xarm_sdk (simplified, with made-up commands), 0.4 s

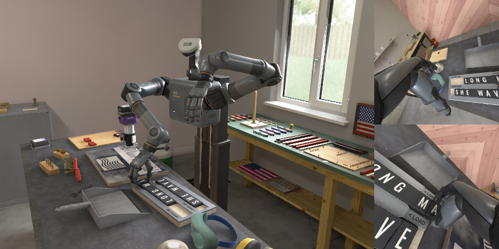R 535 181 41, -6 1 -100, 99 -8 -6, 43, tips 17 17 123, 26 76 125, 6 77 125, -13 42 57. L 427 413 374, 0 0 -100, -90 -43 -1, 96, tips 17 13 122, 29 -106 123, 6 -107 125, -18 -107 121. Base. Camera 1280 1308 674, -65 -72 -27, -74 67 1
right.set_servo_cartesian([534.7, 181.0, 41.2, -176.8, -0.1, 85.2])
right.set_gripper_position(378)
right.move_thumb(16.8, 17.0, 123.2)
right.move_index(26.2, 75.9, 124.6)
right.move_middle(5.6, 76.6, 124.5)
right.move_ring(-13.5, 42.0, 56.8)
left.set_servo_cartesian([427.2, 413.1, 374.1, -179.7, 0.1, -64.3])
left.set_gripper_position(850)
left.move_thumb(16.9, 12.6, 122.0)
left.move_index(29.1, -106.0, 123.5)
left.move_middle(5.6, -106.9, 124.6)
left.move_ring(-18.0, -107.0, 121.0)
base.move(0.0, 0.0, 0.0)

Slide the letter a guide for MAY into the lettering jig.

right.set_servo_cartesian([534.7, 193.4, 39.3, -181.3, -0.2, 85.3])
right.set_gripper_position(246)
right.move_thumb(17.9, 30.6, 121.3)
right.move_index(25.2, 69.4, 123.7)
right.move_middle(5.6, 68.6, 122.6)
right.move_ring(-13.2, 41.2, 57.3)
left.set_servo_cartesian([427.2, 412.8, 374.1, -179.7, 0.2, -64.3])
